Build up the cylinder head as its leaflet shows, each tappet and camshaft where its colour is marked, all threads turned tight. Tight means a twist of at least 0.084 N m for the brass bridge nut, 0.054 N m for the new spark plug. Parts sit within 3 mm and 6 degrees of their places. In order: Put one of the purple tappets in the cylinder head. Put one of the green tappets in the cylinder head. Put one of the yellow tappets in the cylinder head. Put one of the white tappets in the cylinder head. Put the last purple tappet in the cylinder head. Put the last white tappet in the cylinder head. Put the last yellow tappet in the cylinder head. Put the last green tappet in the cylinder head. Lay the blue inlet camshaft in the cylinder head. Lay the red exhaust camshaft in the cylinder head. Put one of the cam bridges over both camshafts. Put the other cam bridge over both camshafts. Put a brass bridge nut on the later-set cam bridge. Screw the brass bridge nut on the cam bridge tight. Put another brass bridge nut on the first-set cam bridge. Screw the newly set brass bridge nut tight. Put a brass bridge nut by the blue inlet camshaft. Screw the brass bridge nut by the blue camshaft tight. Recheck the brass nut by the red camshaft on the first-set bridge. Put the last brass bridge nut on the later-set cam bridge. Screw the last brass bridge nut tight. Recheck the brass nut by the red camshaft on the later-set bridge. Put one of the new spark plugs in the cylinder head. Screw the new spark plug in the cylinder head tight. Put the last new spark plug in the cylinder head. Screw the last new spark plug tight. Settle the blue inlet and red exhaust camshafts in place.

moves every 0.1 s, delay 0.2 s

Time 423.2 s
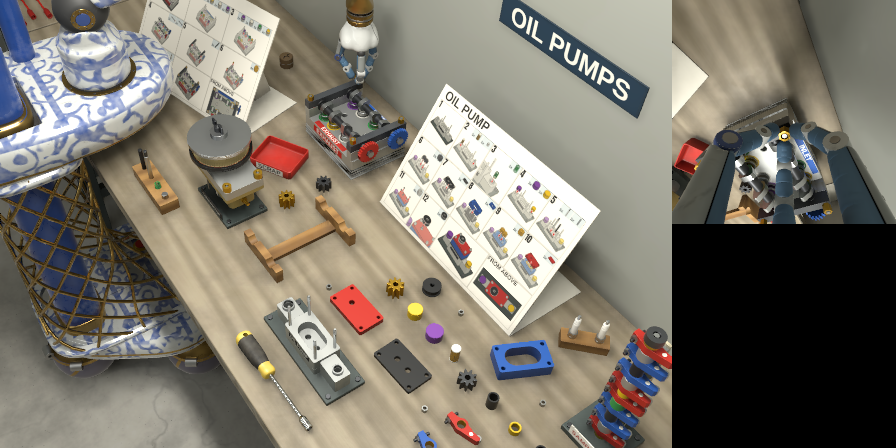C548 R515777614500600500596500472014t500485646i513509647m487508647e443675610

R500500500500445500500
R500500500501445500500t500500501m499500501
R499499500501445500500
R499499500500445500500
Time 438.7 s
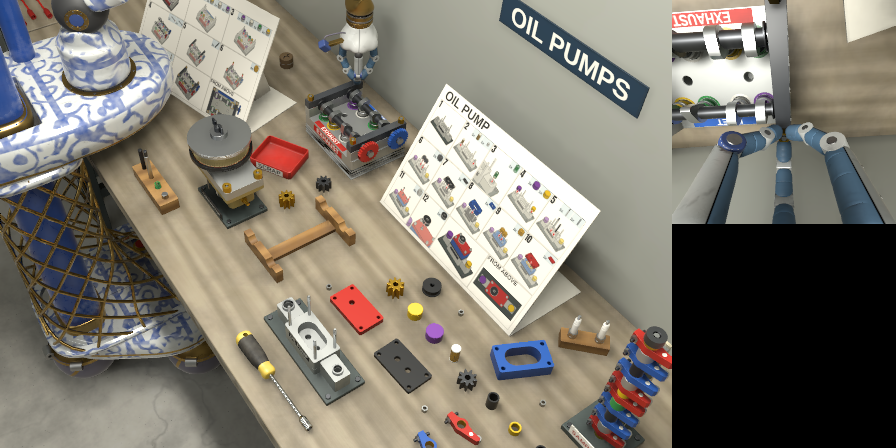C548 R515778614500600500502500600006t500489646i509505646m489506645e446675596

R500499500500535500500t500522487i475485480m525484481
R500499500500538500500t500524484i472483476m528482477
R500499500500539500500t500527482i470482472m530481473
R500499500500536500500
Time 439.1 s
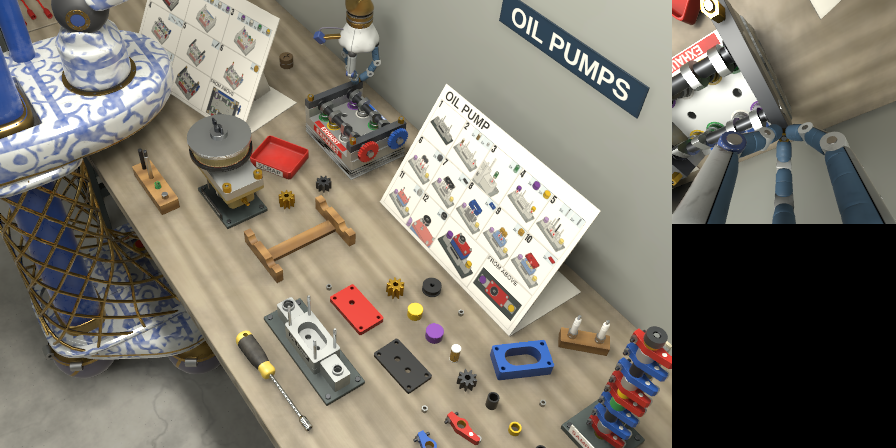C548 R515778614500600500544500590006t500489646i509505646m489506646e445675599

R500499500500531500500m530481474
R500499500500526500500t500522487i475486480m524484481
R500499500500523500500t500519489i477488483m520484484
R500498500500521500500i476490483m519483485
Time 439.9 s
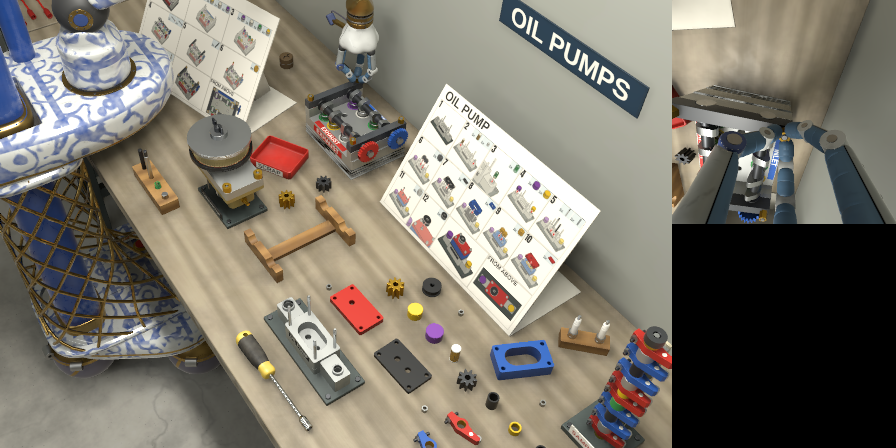C548 R515778614500600500597500524007t500489646i512503646m492508645e444675605

R500498500500511500500t500527482i466487472m526477475
R500498501500510500500m525476475
R500498501500507500500
R500498501500504499500
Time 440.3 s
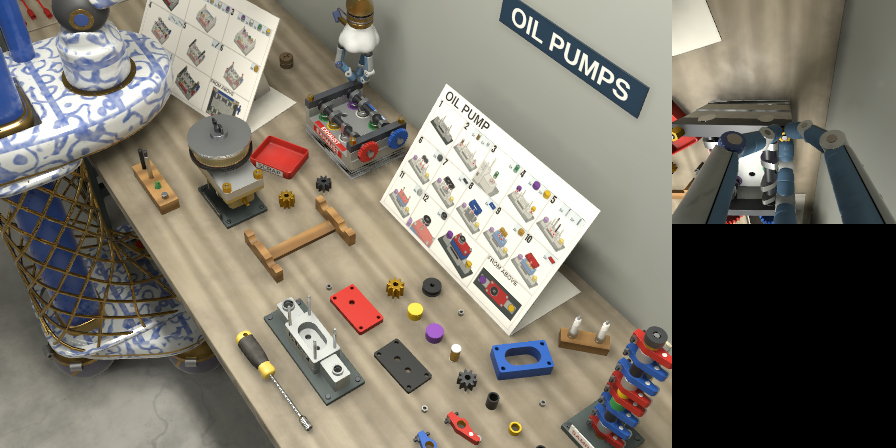C548 R515778614500600501600500504006t500489646i512503646m492508645e444675607

hold
R500498501500500500500i465488472m524475475
hold
Ri465489472m524474475
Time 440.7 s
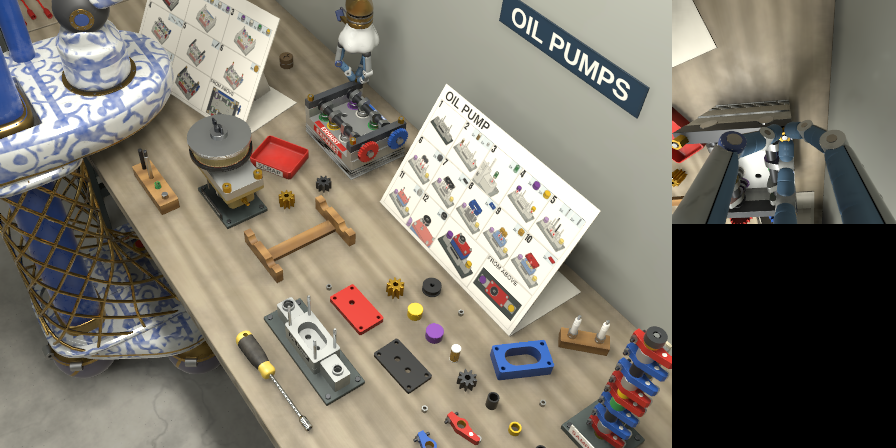C548 R515778614500600500600500497006t500489646i512503646m492508645e444675607

Rt500521487i473488480m522481481
Rt500507497i489497495m507492496
Rt500499500i501500500m499500500
Rt500499500i501501500m499500500
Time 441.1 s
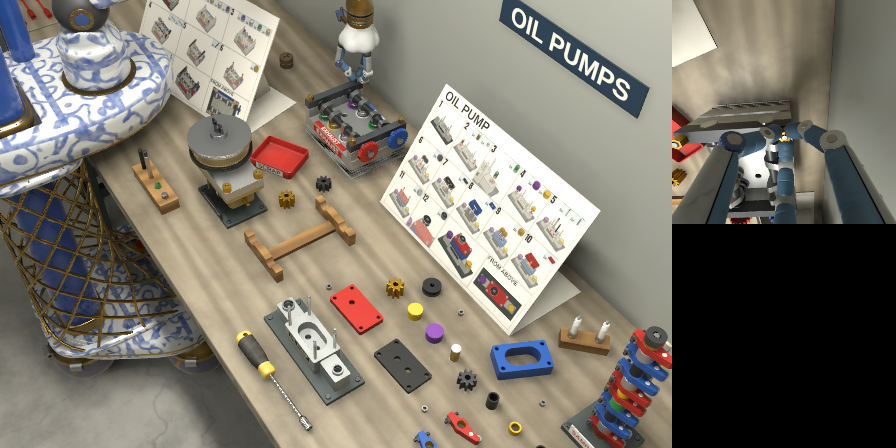C548 R515778614500600500600500497006t500489646i511503646m492508645e444675607

Rt500499499i501501499m499501499
Rt500499499i501501499m499500499
R500500500t500495499i504503500m496502499
Rt500494500i503504501m494501500
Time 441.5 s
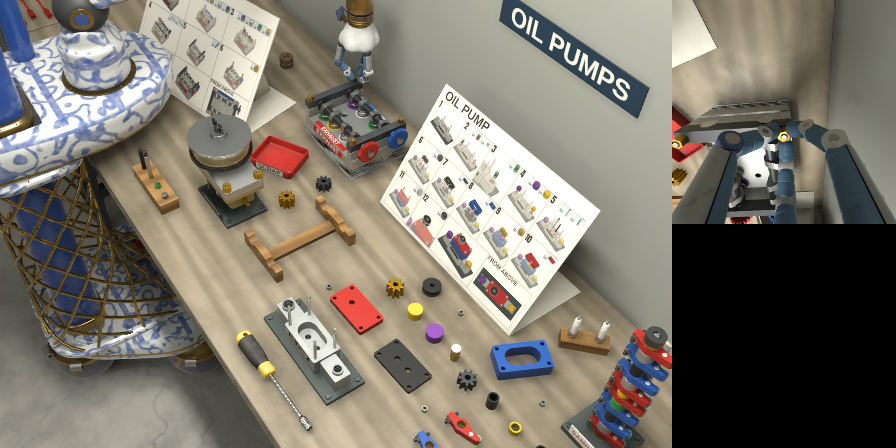C548 R515778614500600500600500497011t500486647i513504646m490509646e444675607

Ri502504501m493501501
Rt500498500m496499501
Ri501502500
hold
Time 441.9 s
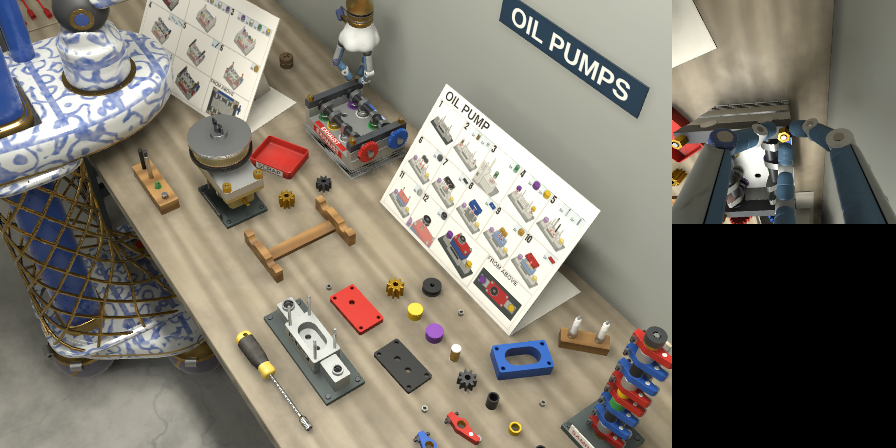C548 R515778615500600501600500497021t500481646i516507646m485511646e444675607

hold
R500493500t500499500i501501500m499500500
R498485498500501500500
R488481492500505500500
R477479485500510500500i500501500
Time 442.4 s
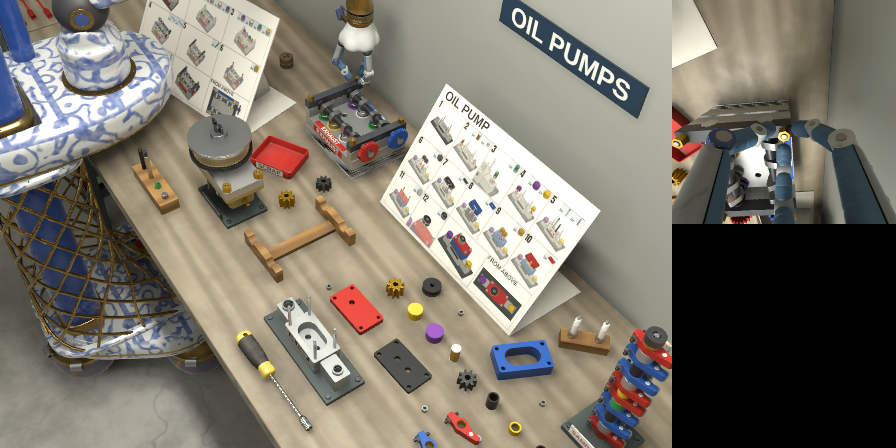C548 R515777614500600501600500497023t500480646i517509646m483510646e444675607

R466483478500518500500
R459489473500526501500
R459496473500526501500
R464501476499521501500
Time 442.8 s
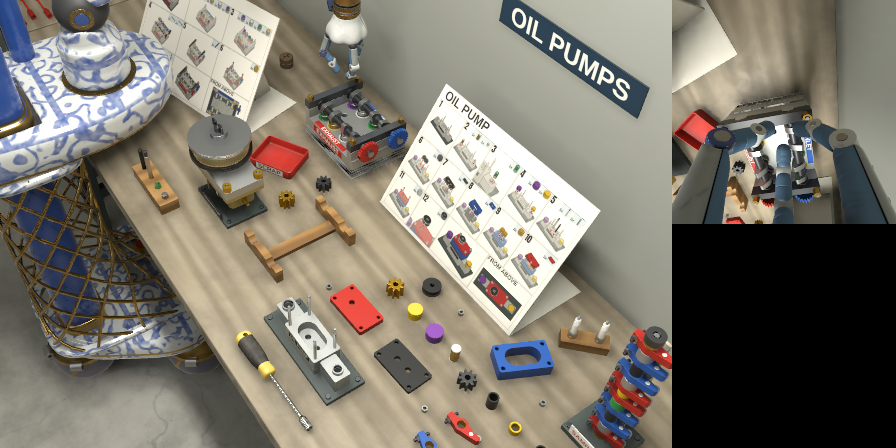C548 R506769608501600501598499481024t500480646i517510646m482510646e436663605

R473506482499514501500
R483509489500507501500
R492508494
R497506498
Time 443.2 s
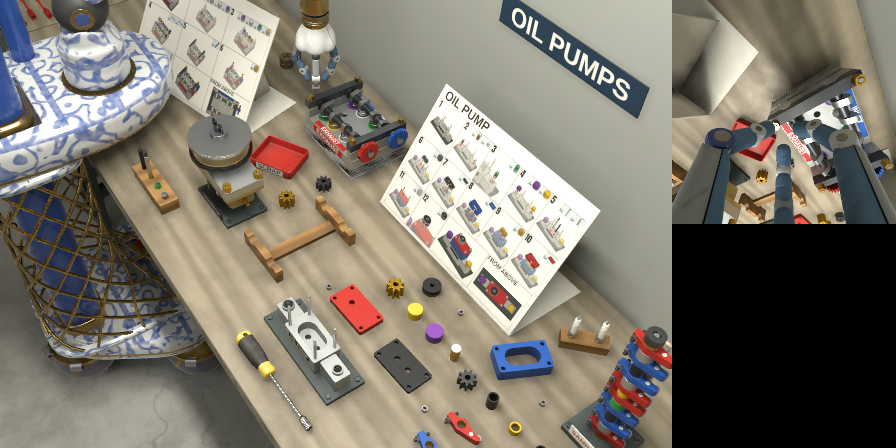C548 R490769598501600500587499451024t500480646i517510646m482510646e427653603

hold
hold
hold
hold
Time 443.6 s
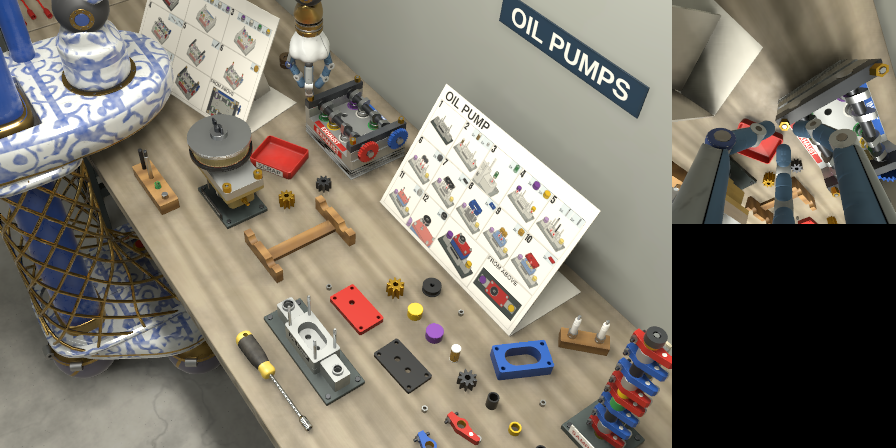C548 R488772597500600501586500450024t500480646i517510646m482510646e428653602

hold
R501505499i499499500m501500500
R501510499500501500500t500505498i493496497m507496497
R500512499t500501500i499499500m501500500
R500512500t500504499i495497498m505497498
R500509500t500509496i488493494m512494494
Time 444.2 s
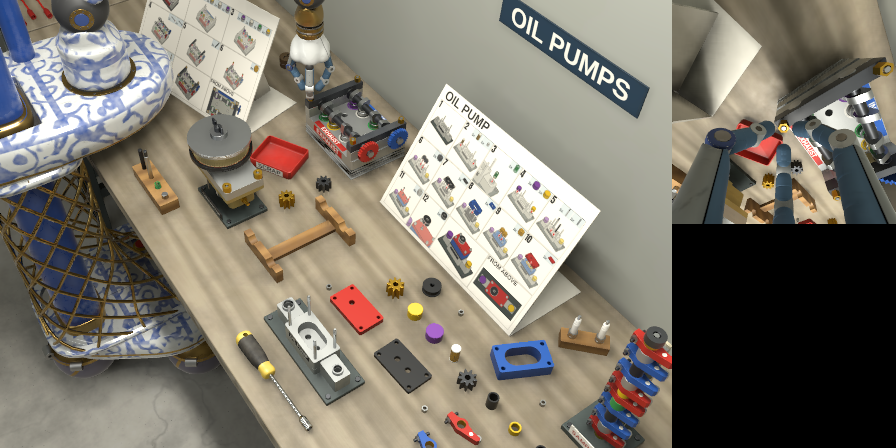C548 R488774596500600501586500449022t500480646i516509646m483509646e429655602

R500506500t500499500i499500500m500500501
Rt500504499i494497498m505497498
Rt500495503i507504503m493504504
Ri507504503m493504503
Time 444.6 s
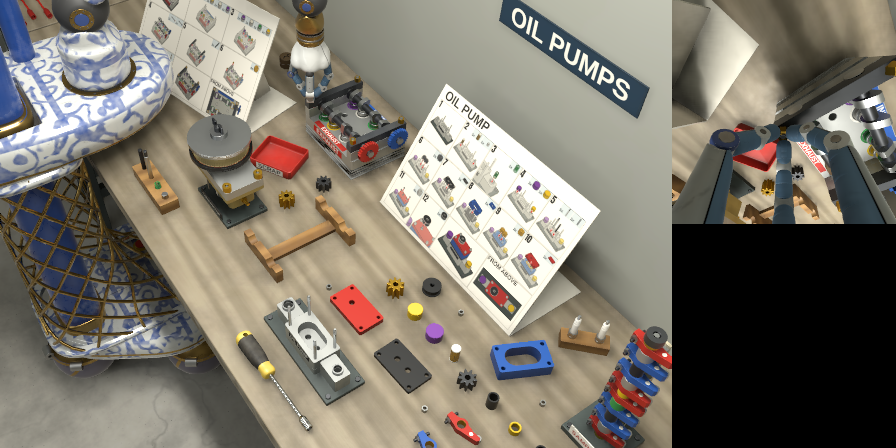C548 R488778596500600500586500449008t500486644i510506644m490506643e431657603

Ri508504504m492505504
Ri503502501m497502501
Ri502501501m501500500
Rm502499499
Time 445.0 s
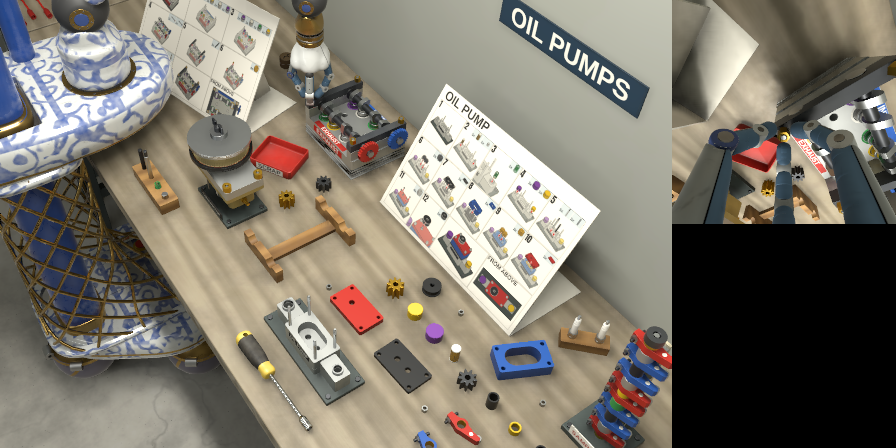C548 R488778596500600501586500449021t500482647i515509646m483510647e431657603

Rt500501500i502501501
Rt500503500i499499501m503498500
Rt500505500i496498500m505497500
R500500500500499500500t500505500i496497500
R500501500t500505500i495497500m505497500
Rt500505500i496497500m505497500
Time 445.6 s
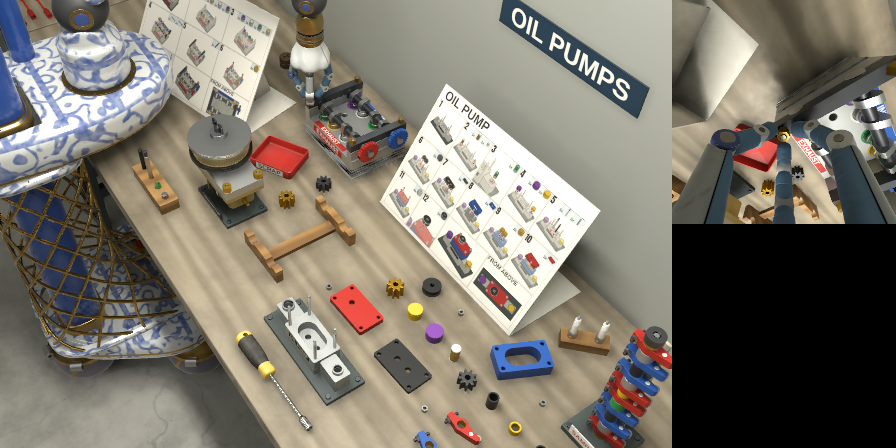C548 R488778596500600501586500449017t500484647i515509647m485509647e431657603

Rt500500499i496497500m505497500
Rt500506497i494496497m508495496
Rt500517490i481489487m520488485
Rt500527483i471484475m531482473
Rt500529481i468482472m533480469
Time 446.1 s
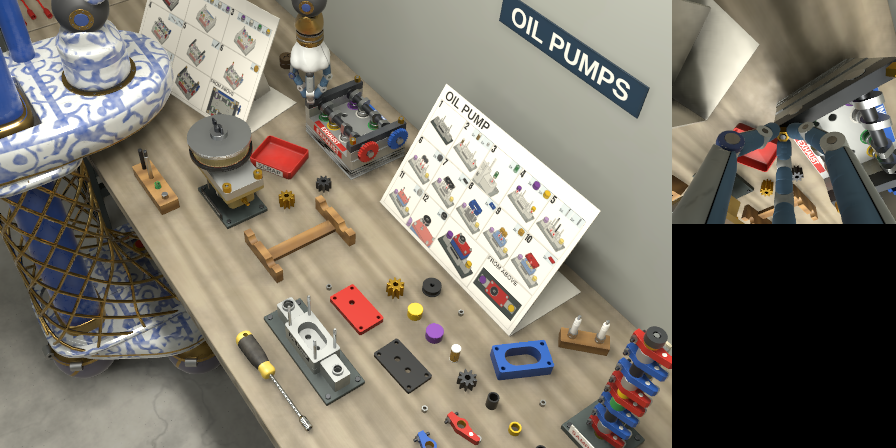C548 R488778596500600501586500450010t500486647i511506647m489506648e431657602

R500500500500502500500
R500500500500503500500t500527482m532478469
R500500500500505500500
R500500500500507500500i469483473m531477469
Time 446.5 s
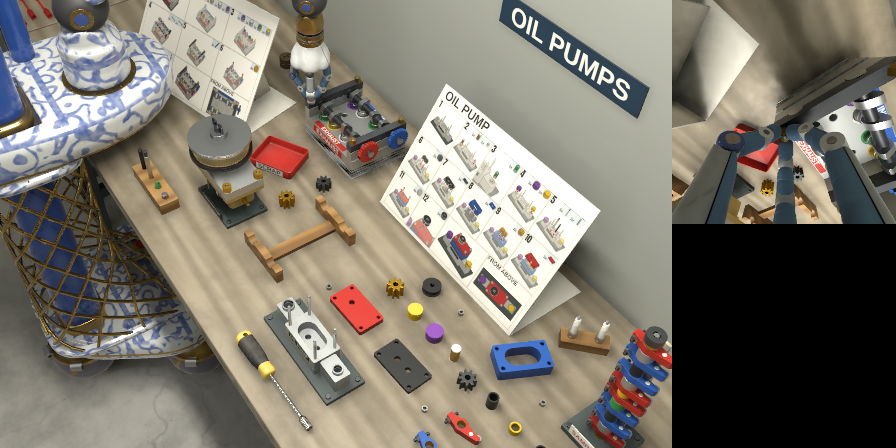C548 R488778596500600500586500449007t500488646i509505646m491508647e431657603

R500500500501509500500
R500500500501510500500
R500500500501510500500t500527483m530475469
R500500500500510500500
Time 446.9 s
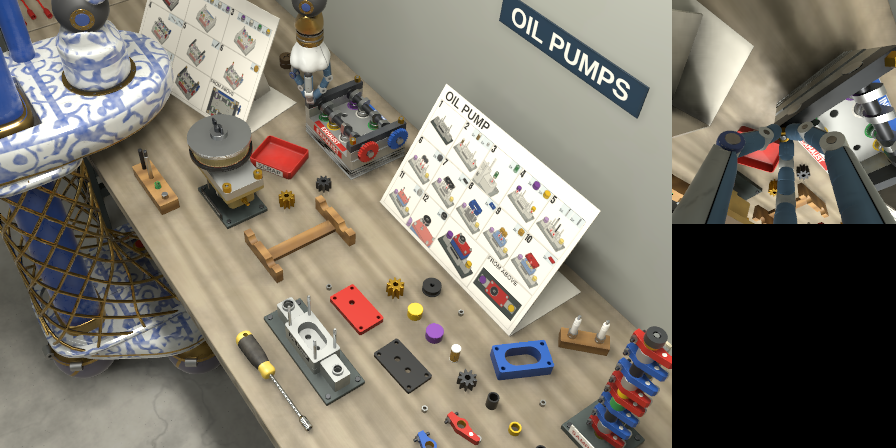C548 R488778596500600500580500441007t500488646i510505646m492509647e431657604

R500500500500510500500i468485473m528473470
R500500500501510500500
R500500500501510500500i467487473m526471470
R500500501500511500500
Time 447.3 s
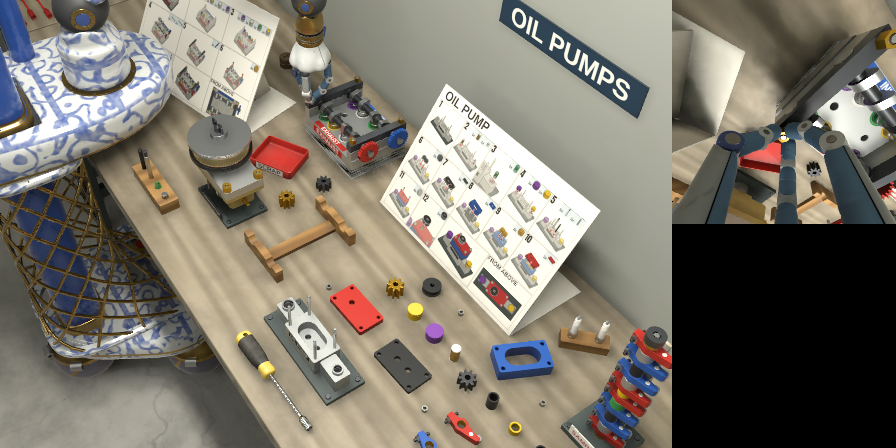C548 R488778596500600500571499429007t500488646i511503646m494510646e431657605

R500500501500511500500
R500500501501510501500t501527482i466489473m524469470
R500500500501509501500
R500500500500506500500t501527482i466490474m523467470
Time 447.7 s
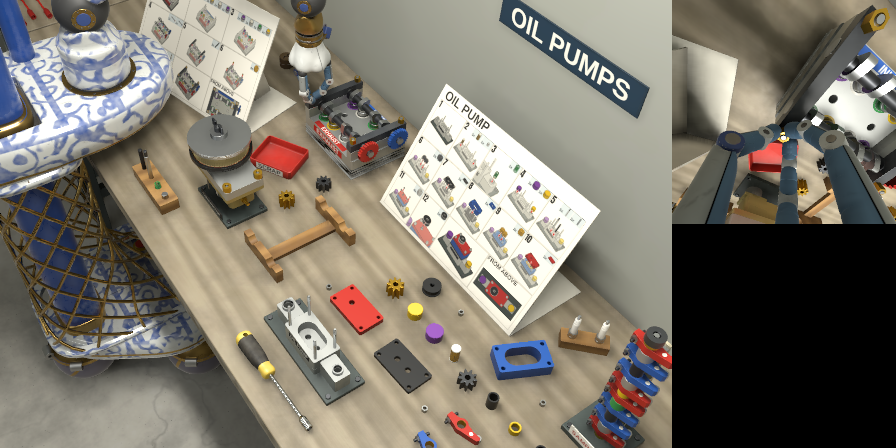C548 R488778596501600500559499419008t500488646i511502646m495511646e431657607

Rt501528482i466491475m522466470
R500500500501501500500t501528482i467492475m522465469
Rt501528481i470493478m522464469
Rt500518489i481492485m516486485
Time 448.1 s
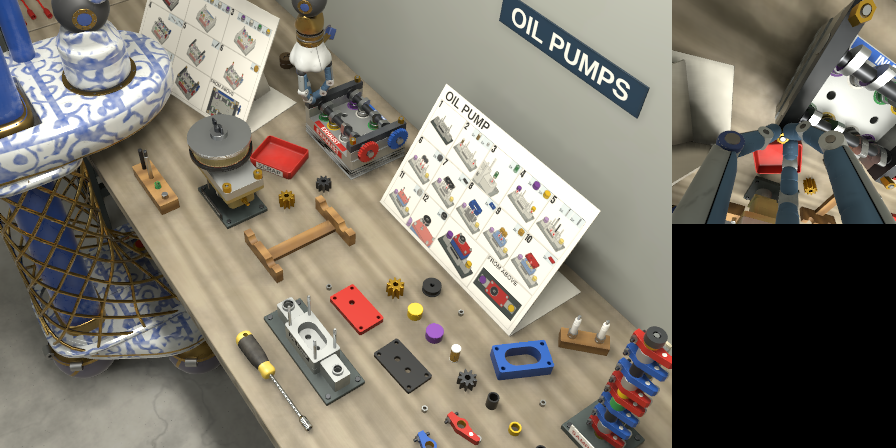C548 R489778597501600500552499415005t500488646i508502644m495511646e431658608

R495499497t500506497i493498496m505495496
Rt500497501i503503502m495502502
Rt500491502i508508503m487504504
Rt500490502i510510504m484503505
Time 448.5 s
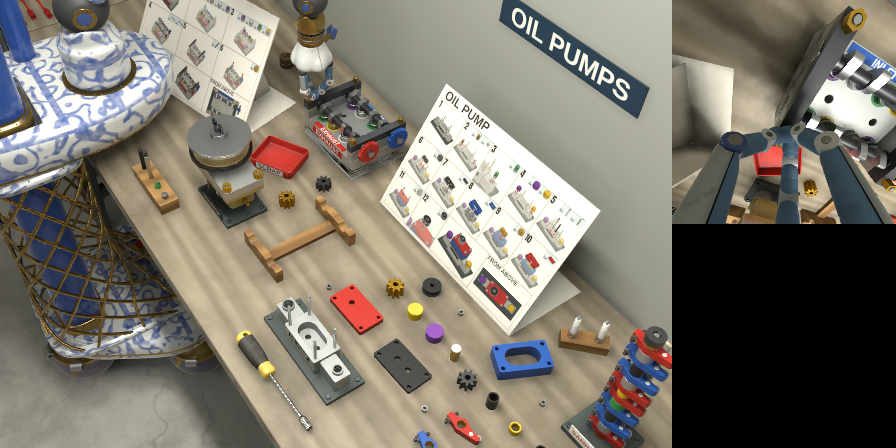C548 R489778597501600501552500414000t500492644i505497642m504507641e431658607

Rt500490501i509509503m483502504
Rt500495500i506507502m481501505
Rt500498500m483500504
Ri501503501m490497502
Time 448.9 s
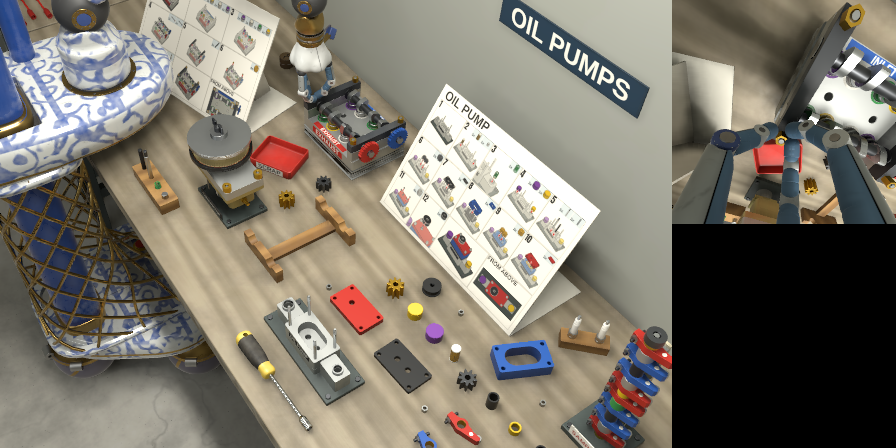C548 R488778596501600500551500414014t500482646i514505645m495513643e431658607

Ri501502501m498498501
Ri501502501m503498500
Ri501502501
hold
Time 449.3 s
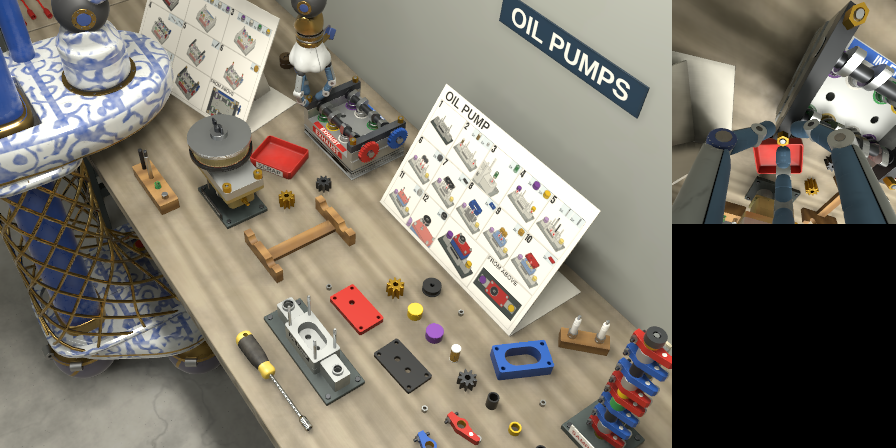C548 R488778596500600501552500414025t500480646i516508646m479510647e431658607

R500500500500498500500t500502500i500501501m502499500
R499500499500489500500t500503499i497498499m505498498
R499500498500479500500t500507497i492495496m509495495
R498500497500472500500t500500501i501500500m501500499
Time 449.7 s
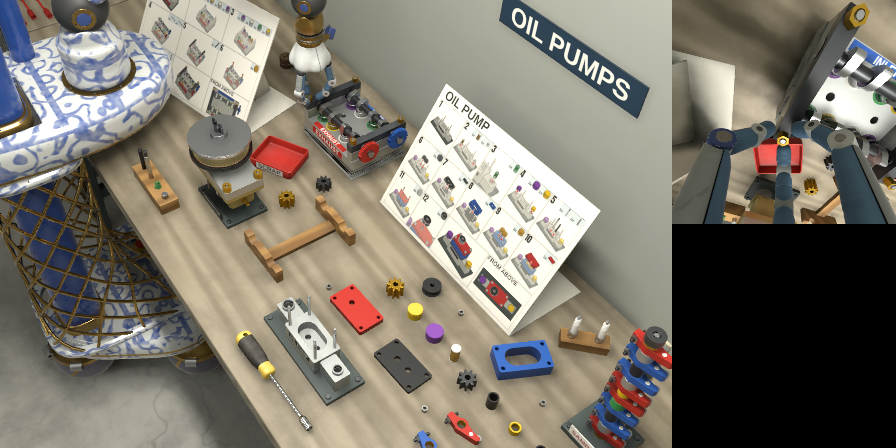C548 R488778596501600501553500415022t500481646i516509646m483510647e431658607

R498500498500470500500t500498501m498501501
R499500499500479500500
R500500499500489500500
hold
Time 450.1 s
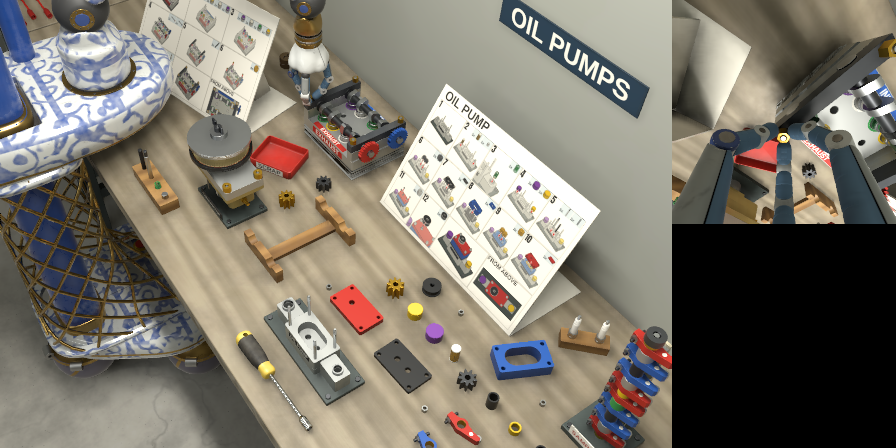C548 R487778596500600500581500442016t500483646i514508645m486508645e431657603

hold
Ri502501501
hold
Ri502501502
hold
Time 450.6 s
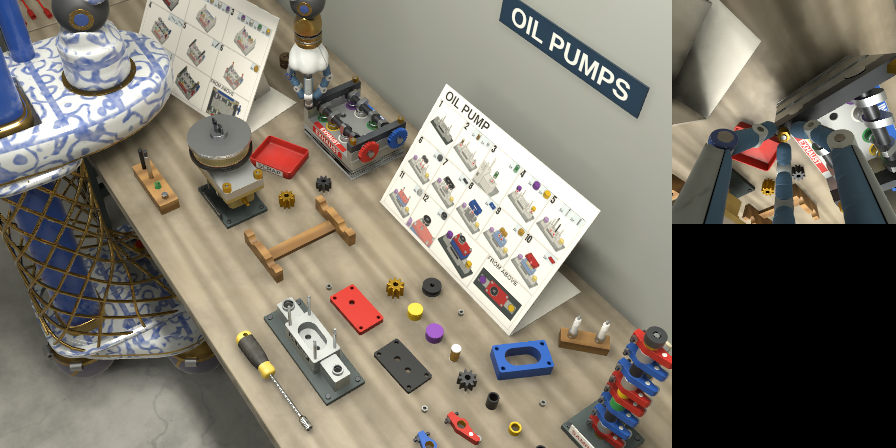C548 R487778595500600500586500450020t500481647i515508646m484509646e431656602

Rt500503500i500500501m502499500
R499500500t500505500i496498500m504498500
R499500500500499500500
Rt500505500i496497500m504498500
Rt500505500i496497500m504497500
Rt500501500i501500500m504497500
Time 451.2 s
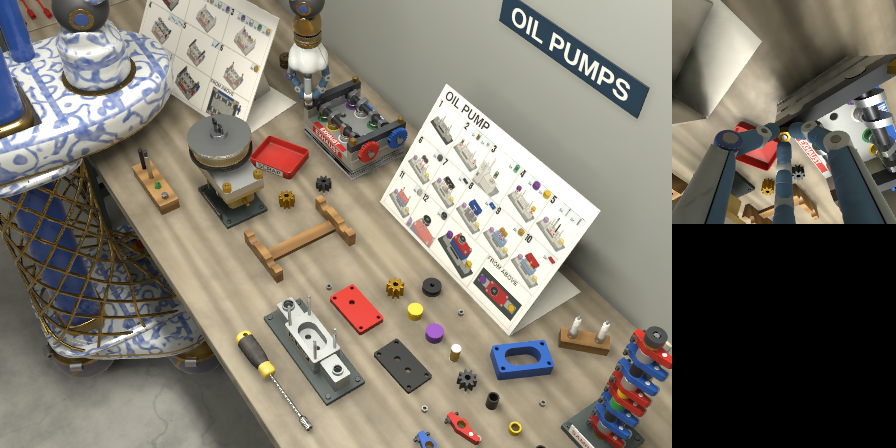C548 R487778595500600500587500450013t500486647i513507647m487508647e430656602

Rt500499500i501500500m504497500
Rt500511494i486492492m512493492
Rt500522487i473485481m523487482
R500501501500501500500t500526484i469483476m527484477
R500500500500502500500t500520488i475485482m522487483
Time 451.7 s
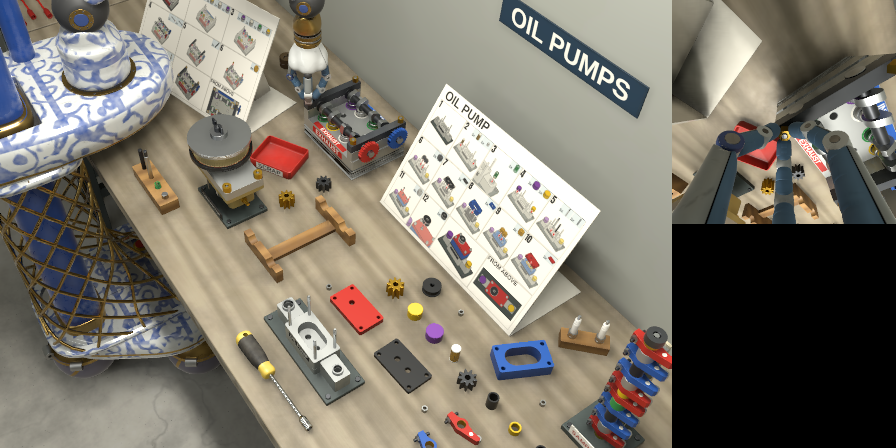C548 R487778595500600500587500450009t500487647i512507647m491506647e430656602

R500500500500503500500
R500500500500505500500
R500500500500507500500
R500500500500508500500
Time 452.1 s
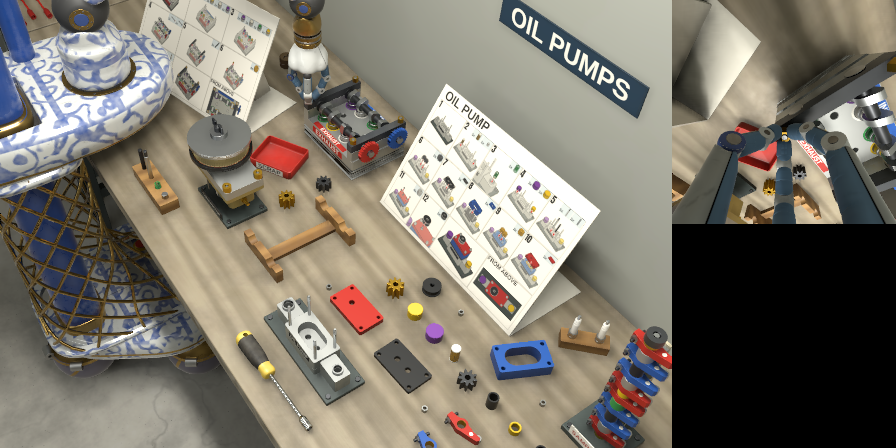C548 R487778595500600500585500448006t500489646i511506646m491506646e431656602

R500500500500509500500
R500500500500509500500
R500500500500508500500
R500500500500507501500t500522487i471486479m523483481
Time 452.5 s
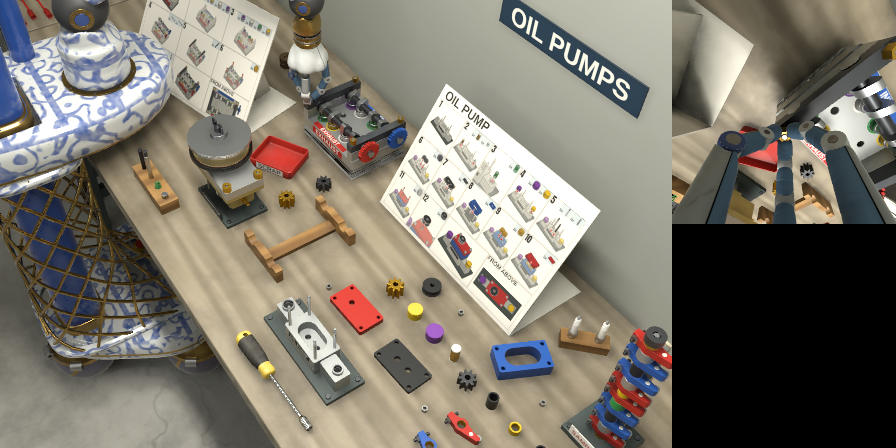C548 R487778595501600500579500438006t500489646i512505646m492506646e430656603

Rt500525484i468485475m526481477
R501500501500501500500t500527482i465484471m528480474
hold
Rm527479474
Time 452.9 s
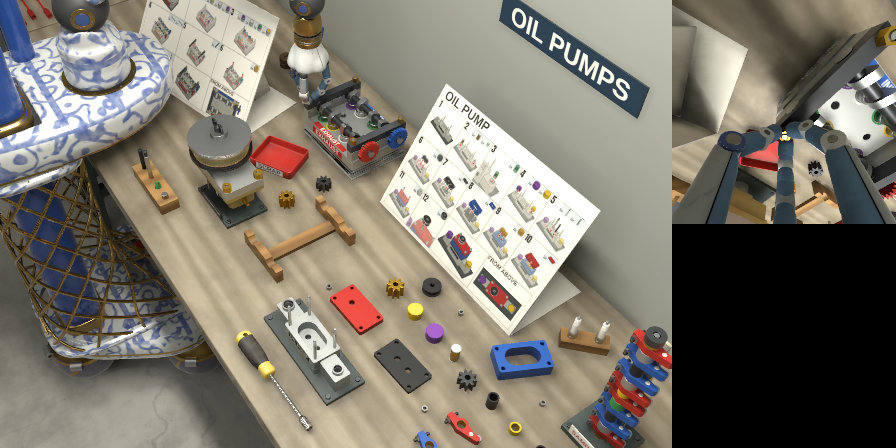C548 R487778595500600501572500431006t500489646i512504646m493507645e431657604

Ri465485472
R500500500500502500500
R500500500500504500500
R501500500500505500500
R501500501500505500500
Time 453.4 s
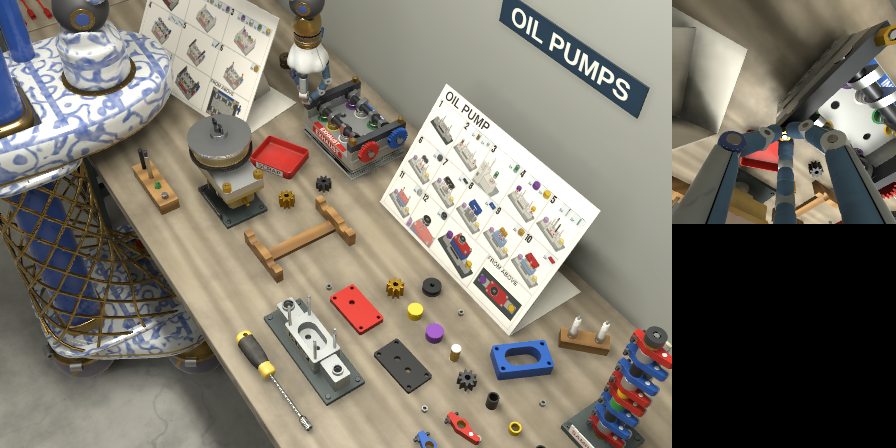C548 R487778595500600501572500430006t500489646i512504646m493507645e430657604

hold
Rt501526483i464486472m526477474
R501500500
Rt501526483i464487472
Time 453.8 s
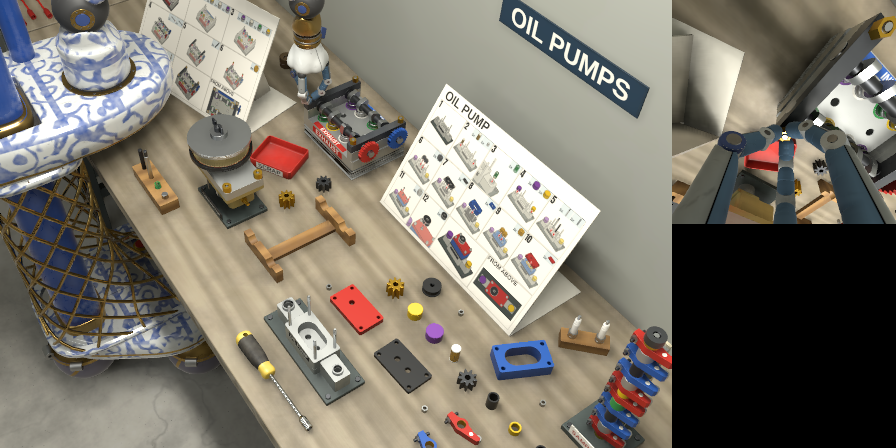C548 R487778595500600501567500426006t500489646i512504646m493507645e430657605

Rt501521487i471490480m521481481
Rt500507496i489496495m508493495
Rt500499500i501500500m499500500
Rt500499500m499501500
Rt500499500i501501500m499501500
Rt500499500i502501500m499501500
Rt500495499i504503500m495502499
Rt500494499i505505500m493502500
Ri505506500m493501500
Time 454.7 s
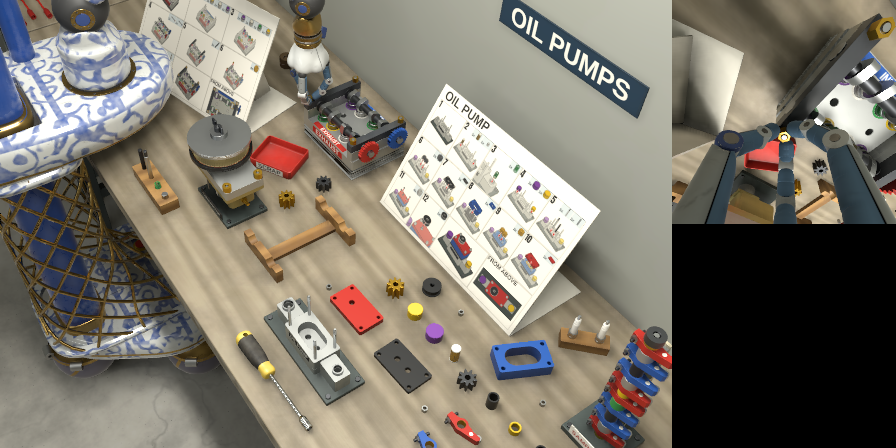C548 R487778595500600501567500426012t500486647i514505646m490509646e430657605

Rt500498501i504506501m496500501
Rt500500501
Ri501503501
hold
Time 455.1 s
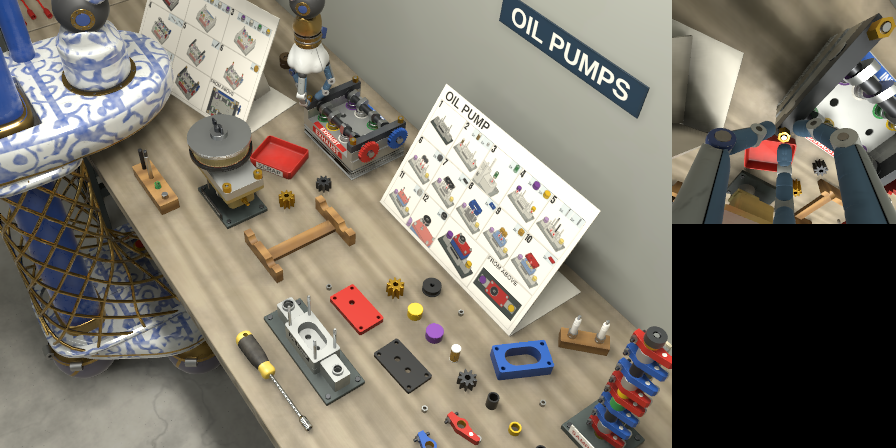C548 R487778595500600501567500426024t500480647i518511646m483510646e430657605

hold
R500493500i500501501
R499484501500499500500
R495473504500494500500i498498500
R492464508500487500500
R489457512500476500500
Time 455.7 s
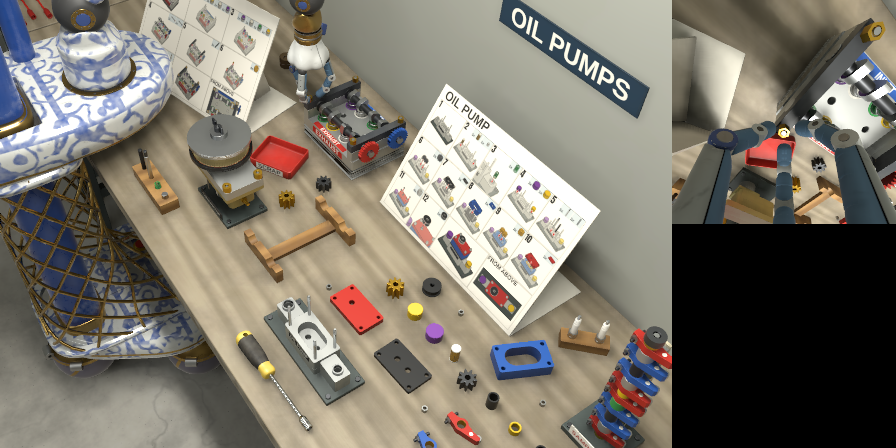C548 R487775596501600501568500426025t500481647i519512647m483510646e429655605

R487453513499468501500
R487455513499469501500
R488460513500473500500i500499500
R491469510500482500500
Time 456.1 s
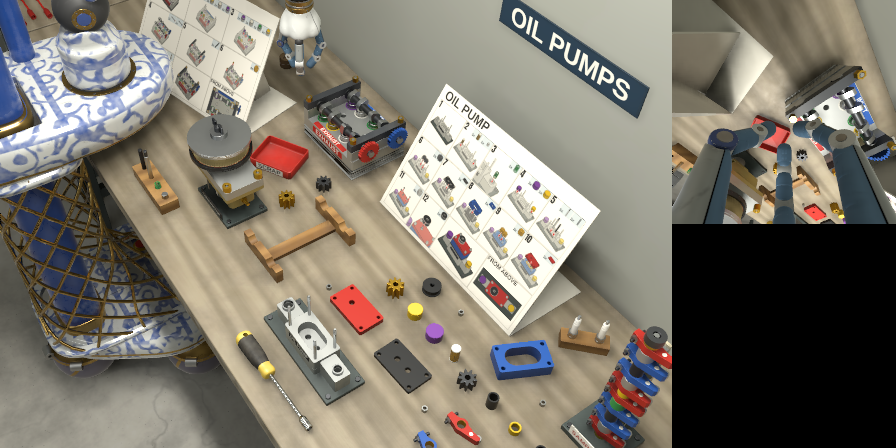C548 R482756600501600500588499453023t500481647i517510647m483510646e416645603

R493477507500491501500
R496487504
R498493502500499501500
hold
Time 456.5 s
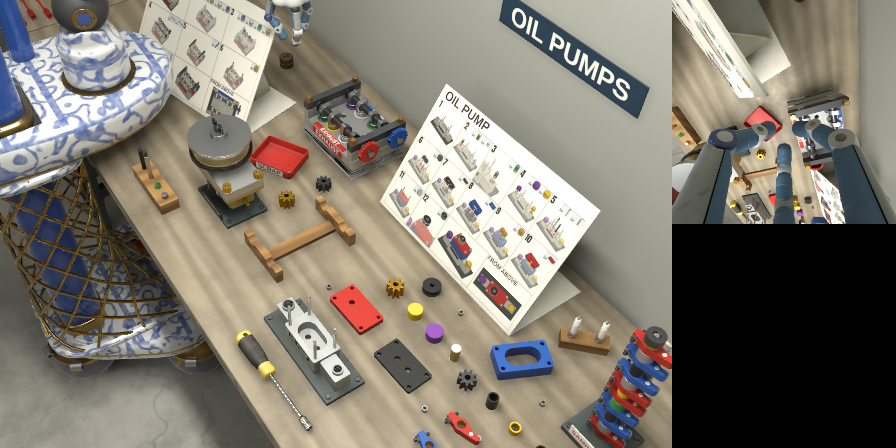C548 R478742605501600500598499480023t500481647i517510647m483510646e406639600

R500499500
hold
hold
hold
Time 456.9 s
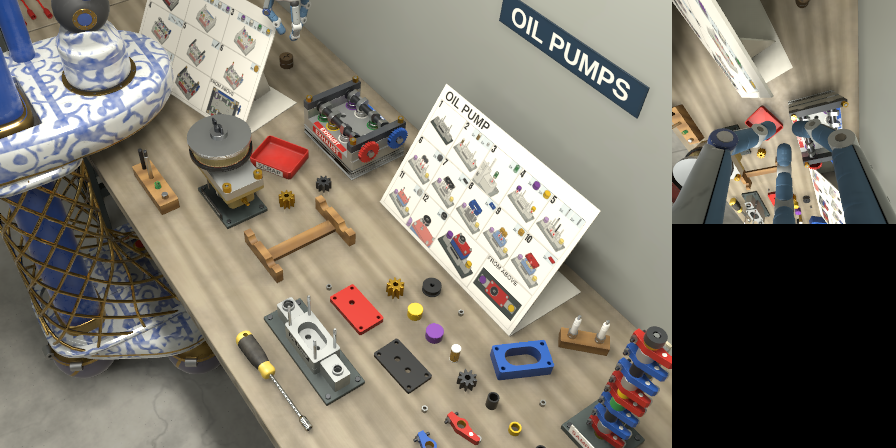C548 R478740605500600500598500481023t500481647i517510647m483510646e406639600

B495498500
B485494500
B475489500
B466485500
B459482501
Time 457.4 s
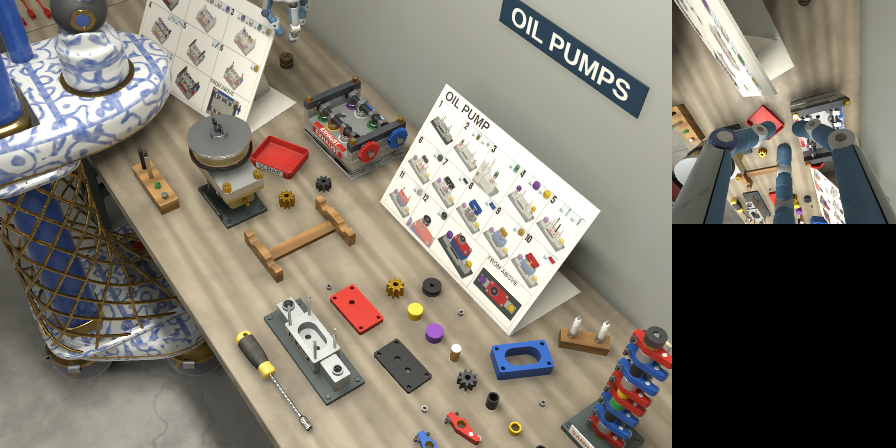C548 R476740603500600500598500481023t500481647i517510647m483510646e404639597

B454480501
B452479501
B451478500
B452479500
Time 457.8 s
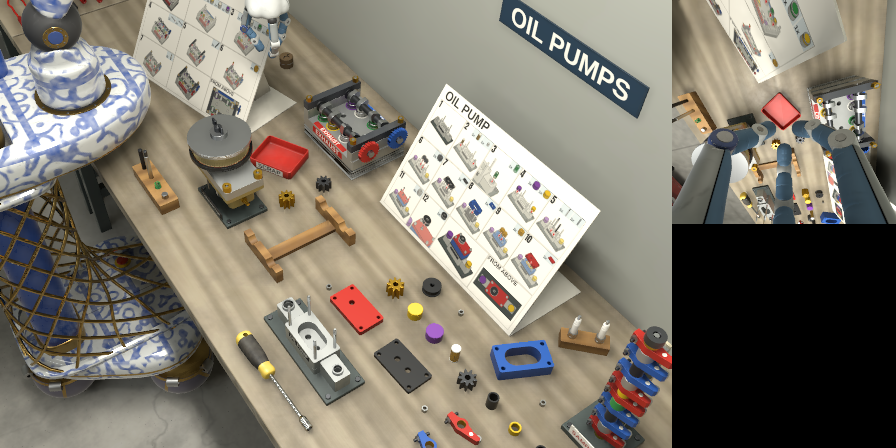C548 R465740587500600500598500481023t500481647i517510647m483510646e393639581

B457481501
B463484501
B470487500
B479491500
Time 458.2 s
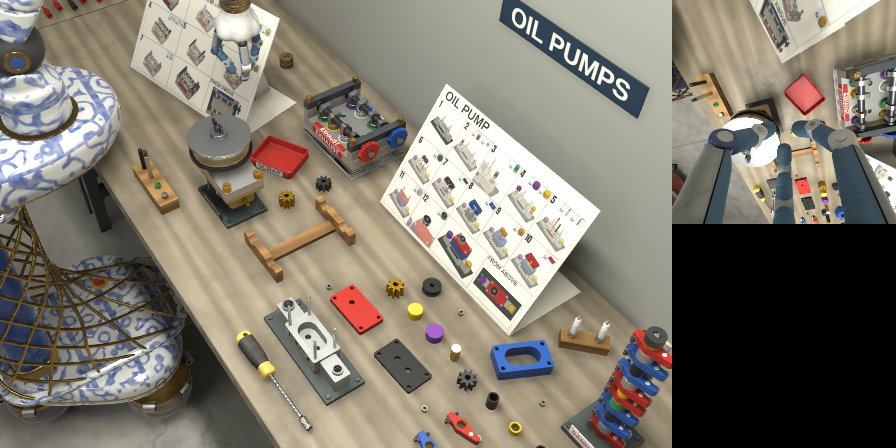C548 R453740568500600500598500481023t500481647i517510647m483510646e381639562

B490495500
B498497500
B501496500
B500491500
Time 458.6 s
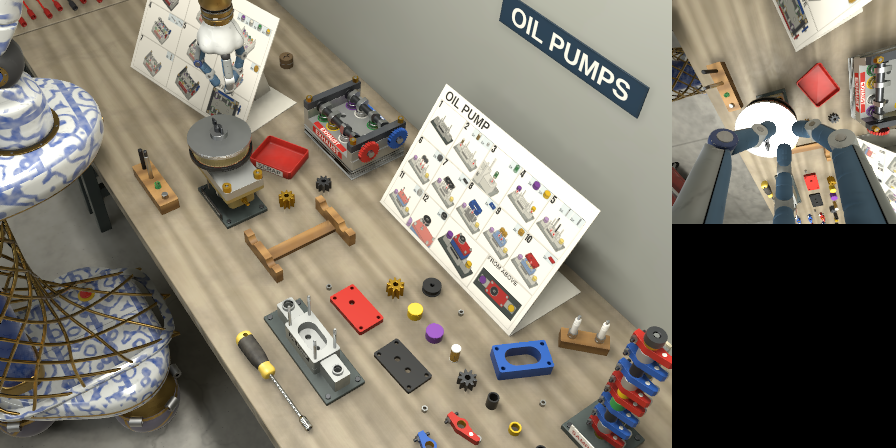C548 R447740559500600500598500481022t500481647i517510647m483510646e375639553

B500485500
B500480500
B500476500
R500500500 B500472500
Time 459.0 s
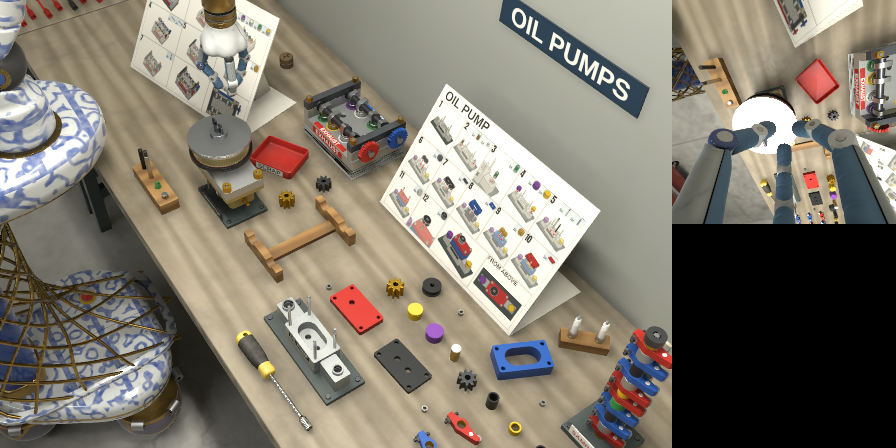C548 R449740556500600500598500481022t500481647i517510647m483510646e378639550

B500467500
B500463500
B500460499
B501457499
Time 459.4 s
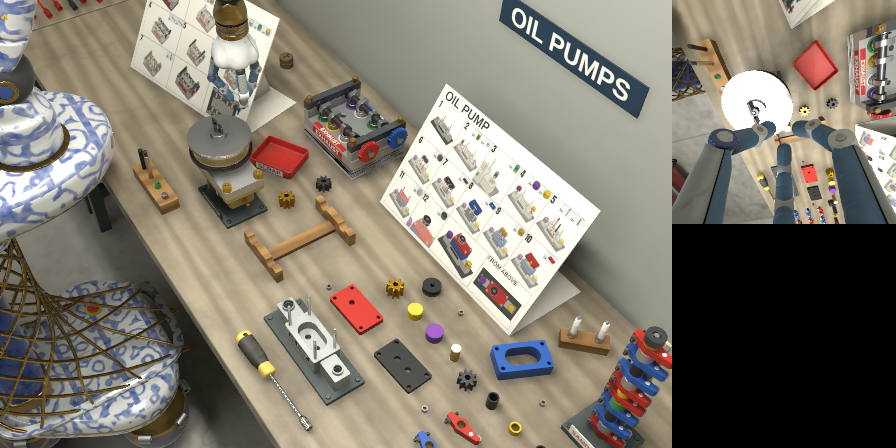C548 R456740546500600500598500481022t500481647i517510647m483510646e385639540

B501453500
B500450500
B500448500
B500446500
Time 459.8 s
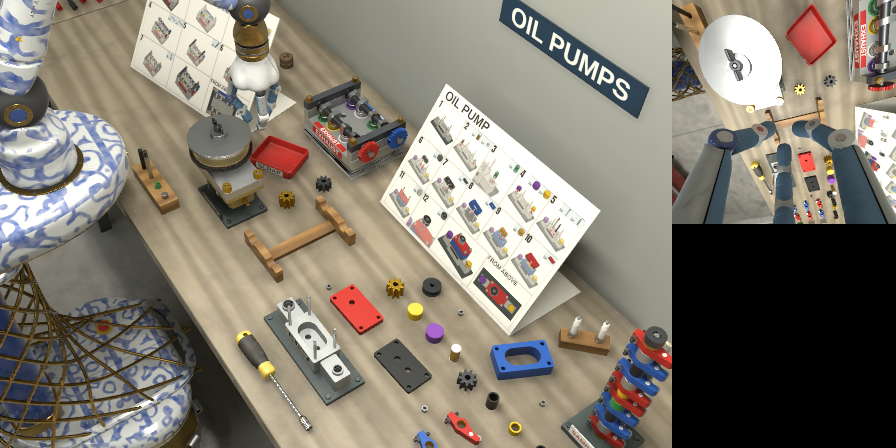C548 R467740530500600500598500481022t500481647i517510647m483510646e395639524

B501444500
B501443499
B500443499
B500442500
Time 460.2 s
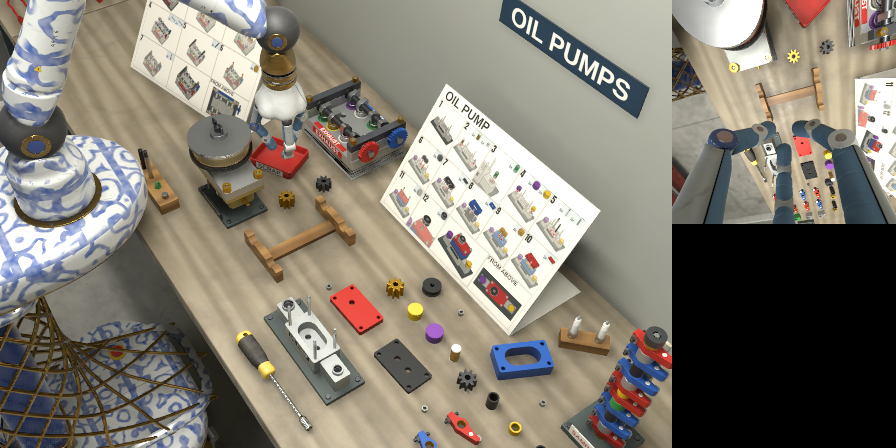C548 R481740510500600500598500481022t500481647i517510647m483510646e409639504

B500442500
B500442499
B501443499
B501444500
